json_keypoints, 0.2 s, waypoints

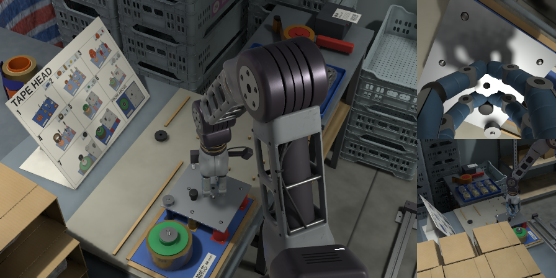R 612 -256 127, 0 0 -100, -53 85 0, 0, tips 19 -6 146, 18 7 146, -18 7 146, -18 -6 146. Base. Camera 232 489 1169, 32 -61 -72, -89 -46 0
{"arm": {"points": [611.1, -256.1, 247.0, 616.9, -265.0, 127.0, 606.4, -247.9, 126.9], "thumb": [19.1, -5.9, 146.4], "index": [18.4, 7.2, 146.4], "middle": [-18.4, 7.2, 145.7], "ring": [-18.4, -6.2, 145.8]}, "base": [0.0, 0.0, 0.000]}

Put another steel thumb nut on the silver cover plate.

{"arm": {"points": [611.3, -256.7, 246.1, 617.1, -265.4, 126.1, 606.6, -248.4, 126.0], "thumb": [18.8, 0.0, 143.9], "index": [18.4, -3.4, 141.9], "middle": [-18.4, -0.1, 142.4], "ring": [-18.4, 2.2, 142.4]}, "base": [0.0, 0.1, 0.000]}
